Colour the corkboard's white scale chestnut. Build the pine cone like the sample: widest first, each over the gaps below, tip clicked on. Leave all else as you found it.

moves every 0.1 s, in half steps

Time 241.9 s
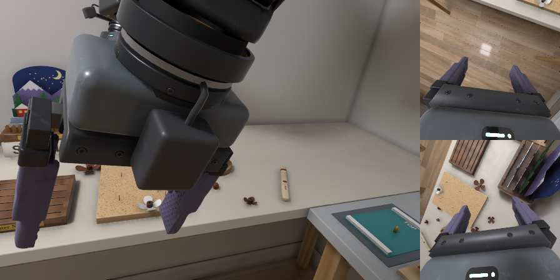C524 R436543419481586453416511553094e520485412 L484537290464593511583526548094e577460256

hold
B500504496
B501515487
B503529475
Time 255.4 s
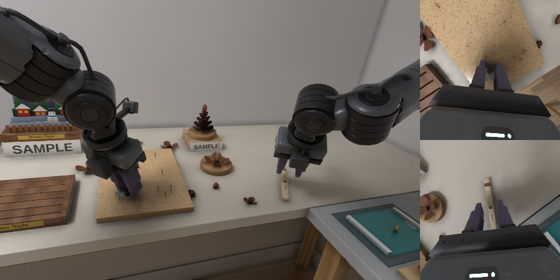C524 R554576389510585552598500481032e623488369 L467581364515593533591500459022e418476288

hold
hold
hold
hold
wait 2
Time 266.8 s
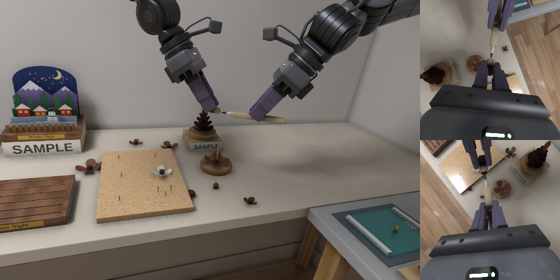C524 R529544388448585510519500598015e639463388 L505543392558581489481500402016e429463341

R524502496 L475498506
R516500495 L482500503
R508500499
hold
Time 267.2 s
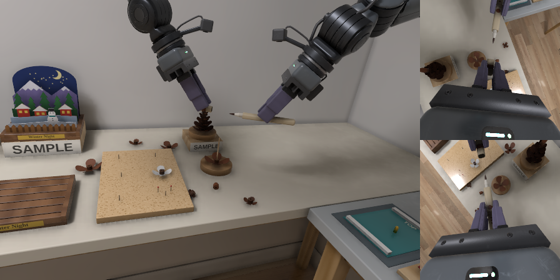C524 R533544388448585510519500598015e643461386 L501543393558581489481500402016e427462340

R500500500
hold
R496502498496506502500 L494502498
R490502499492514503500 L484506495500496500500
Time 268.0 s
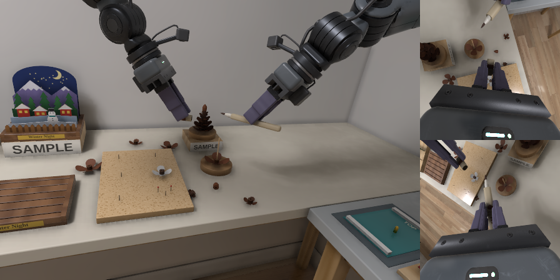C524 R525546386443581512556528578015e640467383 L488550389560580496492501400016e421463331

R448512494454580522500 L416542469500478498500
R448512494450580524500 L416542467500476500500
R448512494448578526500 L416542469500476500500
R448510494448576526500 L414544469500478498500
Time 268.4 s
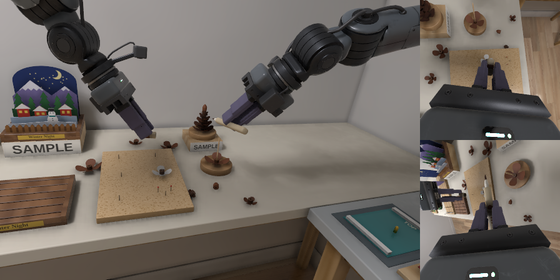C524 R513549385438576518578560518015e634478375 L470559382560580506510500401016e414463318

R450512492448576528500 L414544469500478498500
R450512492445574530500 L414542469500478498500
R448512492445572530500 L420540471500478498500
R448510494443572532500 L426538474500480500500e488492475
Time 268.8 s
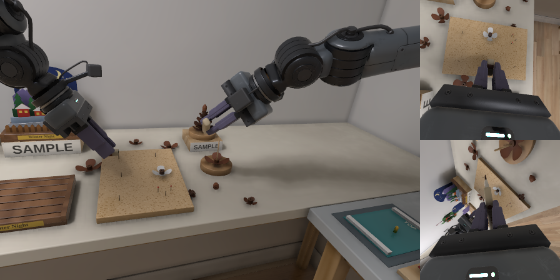C524 R502551383433570523554568450015e627489363 L452568375560579516526500404016e410463308

R448512492441570531500 L441530479500484500500e489488487
R450512494441568533500 L461518487500490500500e493490493
R448510494441566535500 L481510492e498496496
R450512494441564535500 L492504497500498500500e500500498
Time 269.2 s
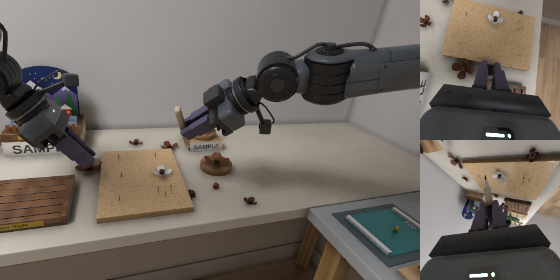C524 R490554382429564528501542409015e617497347 L444572372558579520532500405016e409462306

R452512494443562536500 Le500498500
R456510492447556532500
R468512495460542525500
R480518498475526516500
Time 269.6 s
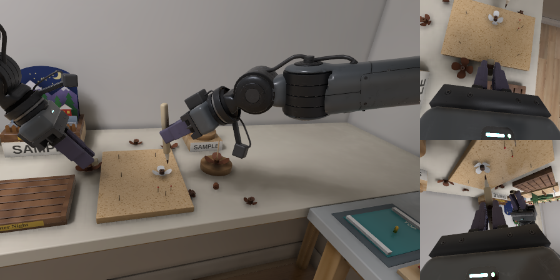C524 R482557380427559533461504408015e606501333 L444572372558579520533500406016e409461306

R492524499487514509500
R496522500
R500516500
R500508500
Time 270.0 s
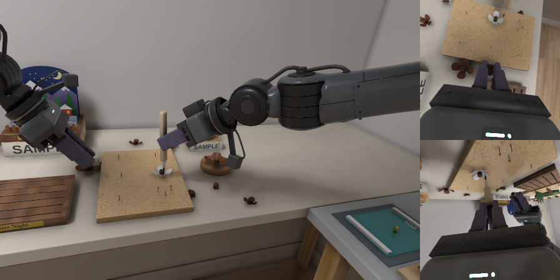C524 R481561380427559534458500409015e603501331 L444572372558579520533500405016e409461306

hold
hold
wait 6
R500504500
R500510500
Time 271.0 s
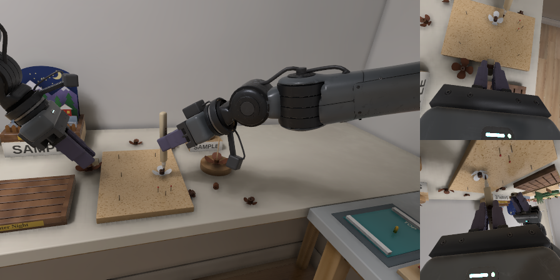C524 R481562380427559534458500409015e602501331 L444572372559579520533500405016e409461306

R498514500
R500514500
R500510498
R500506500
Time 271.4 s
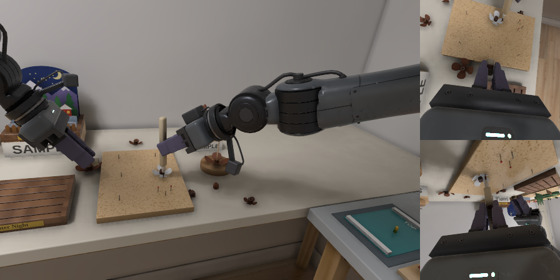C524 R481564380426558534458500409015e602501331 L444572372559579520533500405016e409461306

R498504506498500498500
R497504512
R497502514
R497500510
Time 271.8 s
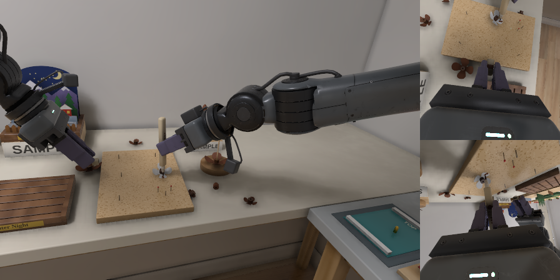C524 R481565382427559534458500409015e600501333 L444572372558579520533500405016e409461306

R498500506 L500500500
hold
R500494500
R500490498
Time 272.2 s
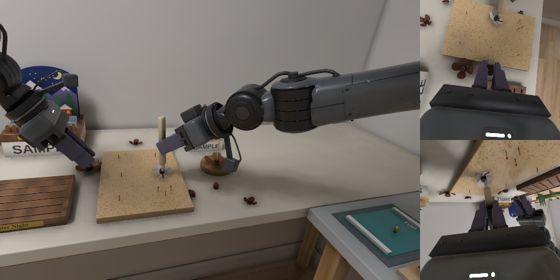C524 R480564383427559534458500409015e600501333 L444572372559579520533500405016e409461306

R505490492
R509492487
R509502489e512500499
R504508496
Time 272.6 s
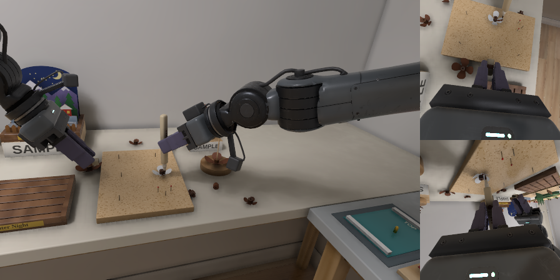C524 R482563381427560534458500409015e602501332 L444572372559579520533500405016e409461306

R502508502
R500506500
R498504504
R495502510
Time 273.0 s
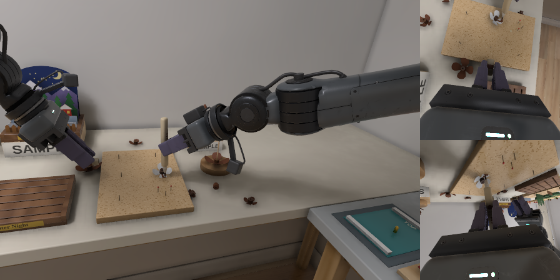C524 R482565381427559534458500409015e602501333 L444572372559579520533500405016e409461306

R495502512
R495502510
R498500506
hold
